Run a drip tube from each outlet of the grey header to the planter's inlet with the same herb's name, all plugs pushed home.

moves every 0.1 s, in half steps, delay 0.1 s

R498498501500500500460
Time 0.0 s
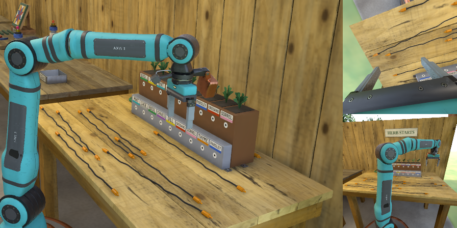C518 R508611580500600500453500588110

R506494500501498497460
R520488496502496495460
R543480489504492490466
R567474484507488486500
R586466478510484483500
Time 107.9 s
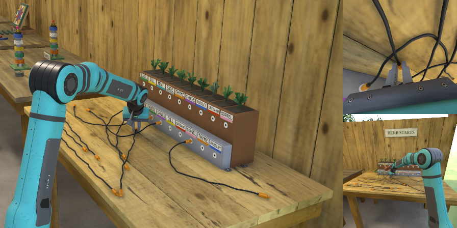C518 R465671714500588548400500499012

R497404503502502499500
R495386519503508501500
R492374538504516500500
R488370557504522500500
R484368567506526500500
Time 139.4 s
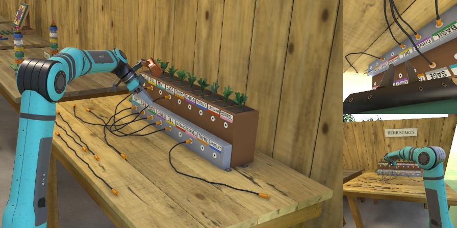C518 R481633693566575502499499600030

R450520410498552501500
R453522411498552501500
R453526416498552501500
R454532419498552501500
R455534421498552501500
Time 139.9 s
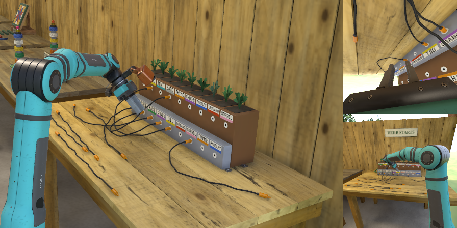C518 R471638676562575479533499594030

R458536424498550501500
R458542424500550500500
R458548424500550500500
R458554422501552502500
R459558426499552503500
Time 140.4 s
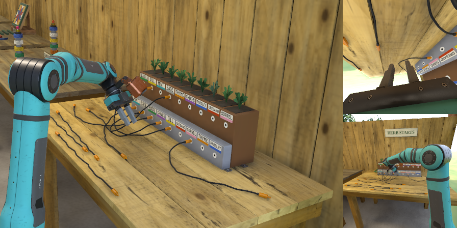C518 R463646661552575459563499577030

R461560430499552503500
R465558436498548501500
R471548451498538501500
R479536463498528501500
R487520479
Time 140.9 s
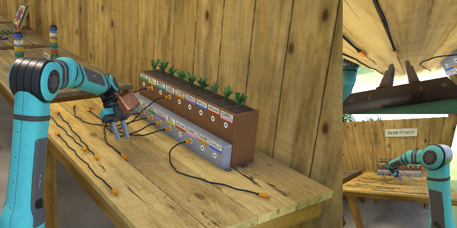C518 R457658649536575445584499554030

hold
hold
hold
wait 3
R503508492
R507522486502498499500
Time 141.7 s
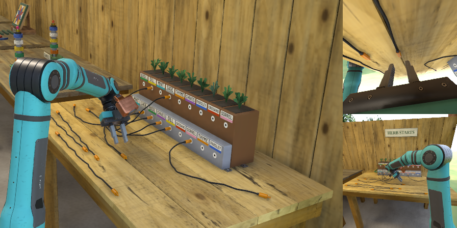C518 R456660647533575443587500550030

R511538478502496499500
R512546476502494499500
R510546477500494500500
R508540484
R504532488
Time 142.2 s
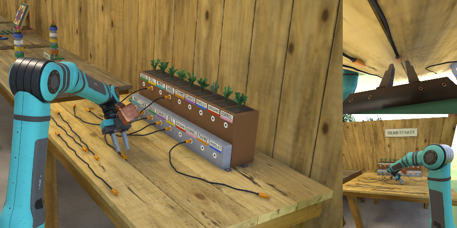C518 R458668644534575444585500552030

R503526492
R500516494
hold
R499500498
R499500498500500500470
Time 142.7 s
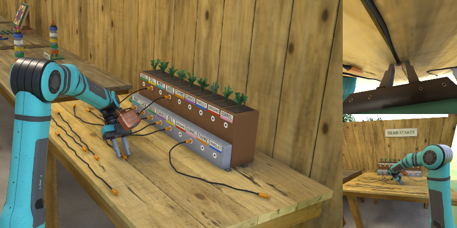C518 R458672643535575444585500552030

hold
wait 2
R500498500
R501486502
R503470507503498501500
R506454519503490501500
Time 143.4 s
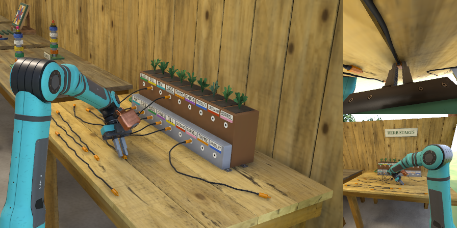C518 R458672643535575444585500552012

R510446535502478499500
R514438557500466500500
R520428576499456498500
R525422587500450500500
R527418593500448500500
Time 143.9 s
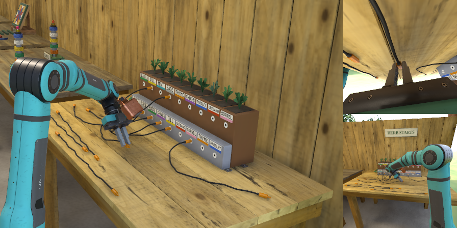C518 R461662651542576450576500565012

R526418595502446499500
R526418595501446497500
R525422598501446497500
R525428598502448499500
R523436599502448499500
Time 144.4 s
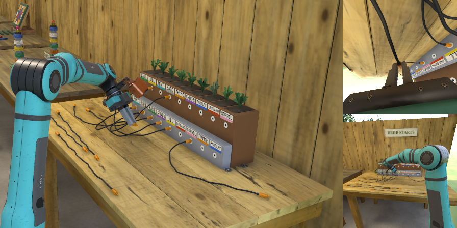C518 R466646670557575468548501588012

R520444598502450499500
R519450600502450499500
R517454605502450499500
R518462614502448499500
R516468619502448499500
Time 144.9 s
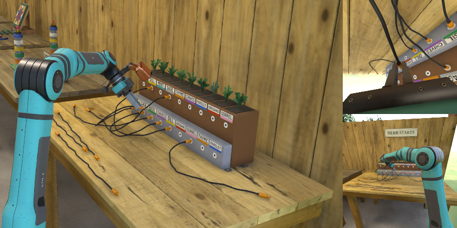C518 R470635691565576489515501599012

R516474623502446499500
R514480624502446499500
R513484618502446499500
R514488609502450499500
R512492588503456501500
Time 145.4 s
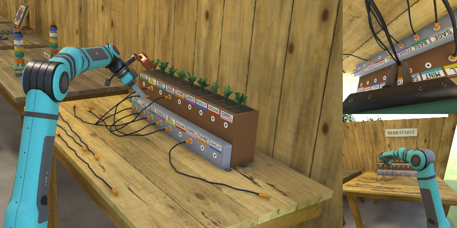C518 R473631715564576513479501598012

R513496568503464501500
R521504558503468501500
R533510554502472499500
R539516547502476499500
R539518538502480499500
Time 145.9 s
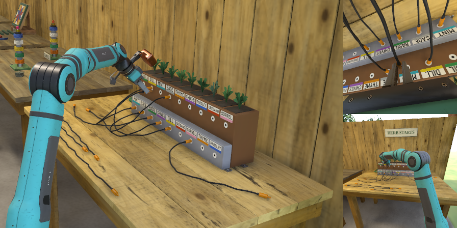C518 R476631731558576529455501589012

R536510524
R530504516
R521500509
R509498505500498500500
hold
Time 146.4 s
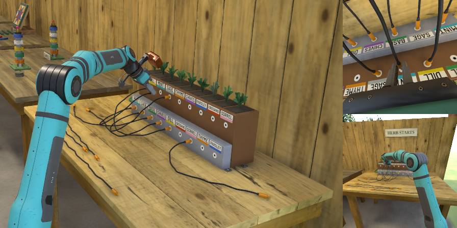C518 R483634737556575535447500585012

hold
hold
R504496500
R509496505
R514496507
R514498507
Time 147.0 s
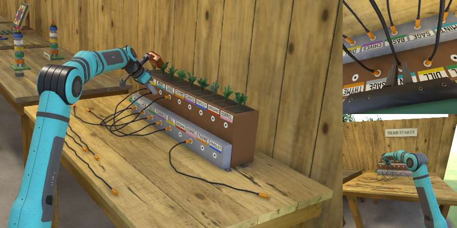C518 R484633738556575535446500584012

R516498507
R515498505502500499500
R516498507503500497500
R518498508
R521498509504500494500
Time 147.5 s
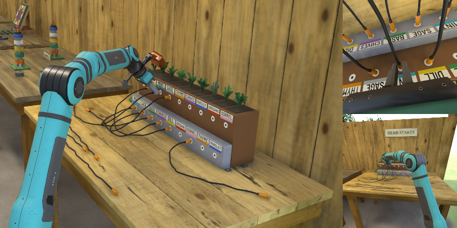C518 R486634739555576535447500585012

R523498510
R526498511504500494500
R529498512
R527498513
R521498509
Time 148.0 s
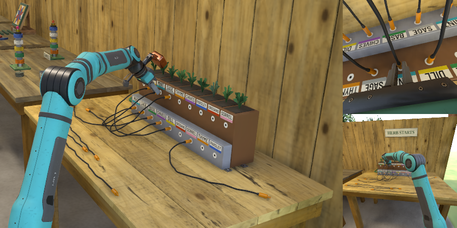C518 R488634740556575535447500585012

R508496503503500497500
R495496498502500499500
R492494497500500500500
hold
hold
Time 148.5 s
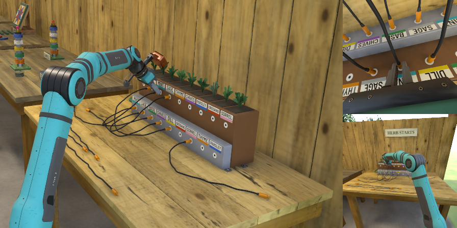C518 R488634740556575535447500585012

hold
R498496494500500500518
hold
R498496496
hold
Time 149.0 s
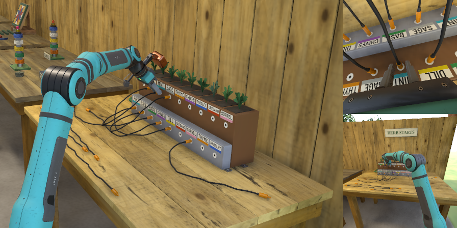C518 R488634740556575535447500585030

R498494496
R492484490
R483470485
R478466477500504500500
R474470467500512500500
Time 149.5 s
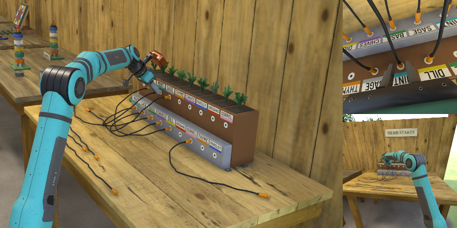C518 R487632739556575535447500585030

R466484449500522500500
R456496429500534500500
R447502412500542500500
R440508401500546500500
R440510395500548500500
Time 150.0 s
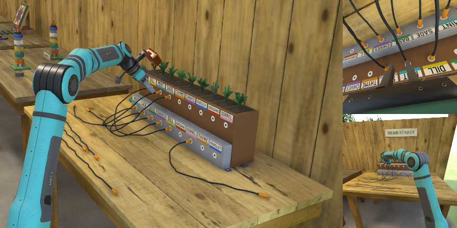C518 R480629729560575526460500592030

R439512393500550500500
R439512393500550500500
R439512393500550500500
R439512393498550501500
R439512393498552501500
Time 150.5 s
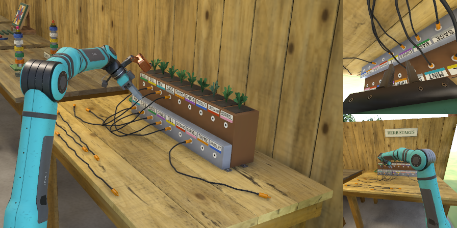C518 R468632709566575506493499600030

R439512393498552501500
R440514395498552501500
R440516395498550501500
R438520396498550501500
R441524397498550501500
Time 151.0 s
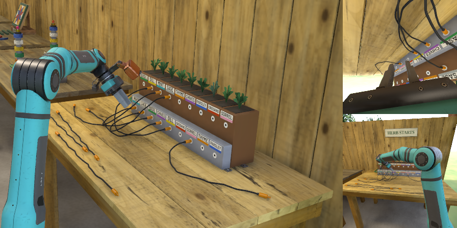C518 R457635688564575483527499596030

R441530399498550501500
R443534402501550502500
R444538404501550502500
R445544406499552503500
R446548405499552503500
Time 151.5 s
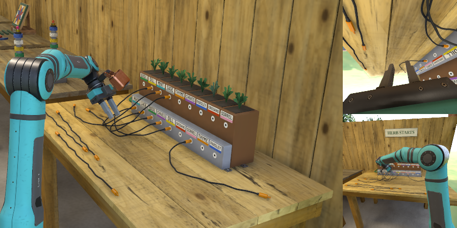C518 R446642668554575463558499582030

R448554409498552501500
R449558411498550501500
R451560416498548501500
R454558424499544503500
R464548439501536502500
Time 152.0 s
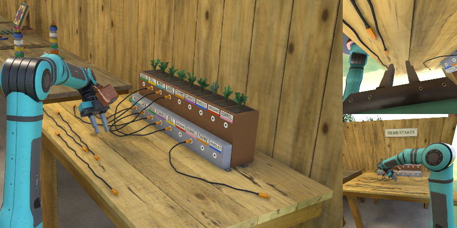C518 R436652650539575447582499558030

R473534455501526502500
R485518474501516502500
R492508486
hold
hold
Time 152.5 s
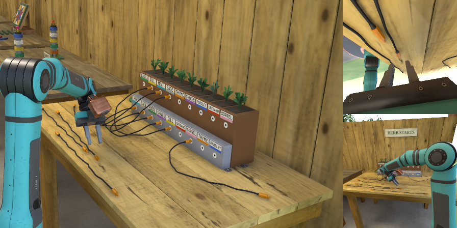C518 R431660642528576441591500542030

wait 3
R501508491500498500500
R505522485
R507536475500494500500
R510546472500494500500
R509544475
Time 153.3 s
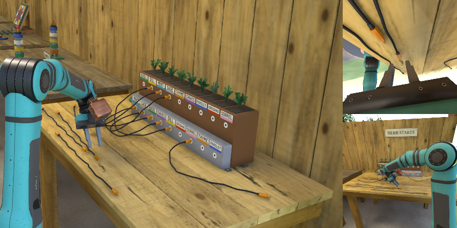C518 R431662641528576441591500542030

R506540483
R504532488
R501526493
R501516493
R500508496
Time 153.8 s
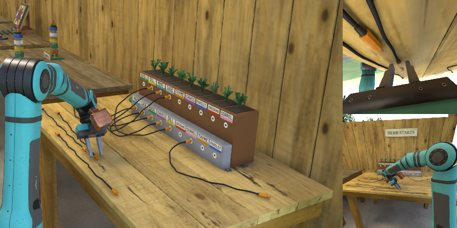C518 R433671637529576441589500545030

hold
R499500498500500500470
hold
hold
hold
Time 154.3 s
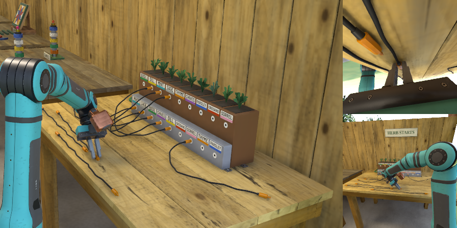C518 R433672637529575441589500545012

R498496496
R498484496
R498466496
R499450498502498499500
R499440498502496499500
R502436499500488500500
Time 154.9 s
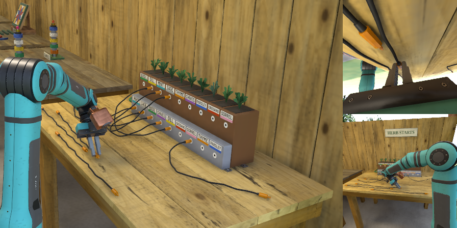C518 R433668637529576441589500545012

R506436500500480500500
R516444507500474500500
R524454512499472498500
R530470516499472498500
R533480517499472498500
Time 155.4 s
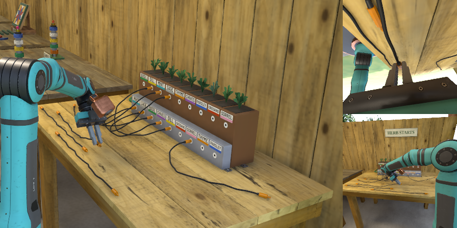C518 R435657638536576446583500556012

R541486522500466500500
R554490528500460500500
R567492538502454499500
R576496543502450499500
R582496547502450499500
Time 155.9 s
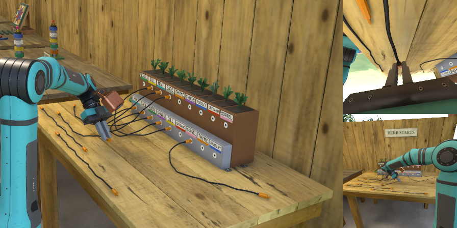C518 R444654643548575455567501574012

R582496547502448499500
R584496548502450499500
R583496546501448497500
R583498546501450497500
R583498546501448497500
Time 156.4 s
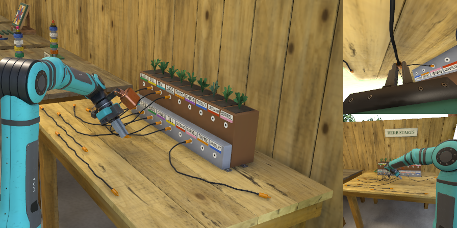C518 R459654652559576472542501591012

R584498548502450499500
R584496548502448499500
R582498547502450499500
R581498545502450499500
R575500541502450499500
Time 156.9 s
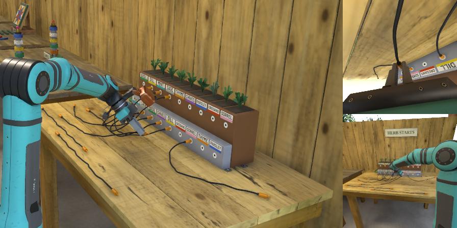C518 R477654663565576497504501600012

R570502539502452499500
R556504531502460499500
R547506526502468499500
R548512528502470499500
R556520531502466499500
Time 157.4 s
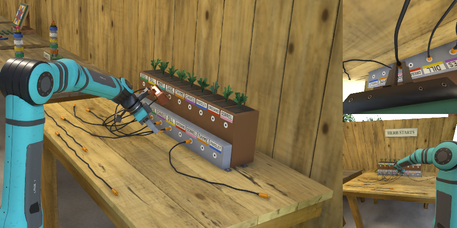C518 R490655671564575516474501597012

R561530533502462499500
R561534533502460499500
R551530529500468500500
R539522523500476500500
R531510518
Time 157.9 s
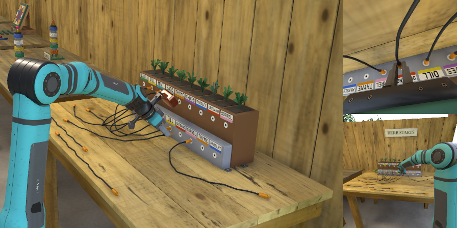C518 R502661678558575531452500588012

R525504514
R519500510
R510498504
hold
hold
